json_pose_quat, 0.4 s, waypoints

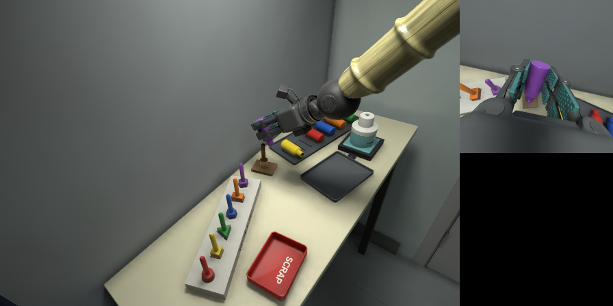R 920 -349 961, 82 2 -57, -5 -99 -11, 32. Camera 551 170 1397, 55 -55 -63, -77 -63 -13
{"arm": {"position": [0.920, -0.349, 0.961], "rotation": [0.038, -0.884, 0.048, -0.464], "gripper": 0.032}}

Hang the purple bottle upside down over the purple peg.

{"arm": {"position": [0.923, -0.263, 0.991], "rotation": [0.051, -0.766, -0.023, -0.640], "gripper": 0.028}}
